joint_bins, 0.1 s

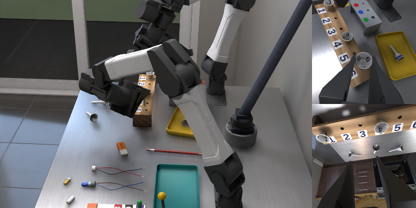R joints 27 -19 115 58 104 23, 299 -207 151, 49 -3 -87, 0 100 -4, 44. L joints 35 35 81 62 36 90, 311 -76 125, -45 -67 -59, -82 58 -3, 29. Camera 211 1195 851, 4 -85 -52, -100 -5 1

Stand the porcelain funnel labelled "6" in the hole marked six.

128 128 128 128 128 128 148 128 128 132 125 127 128 87
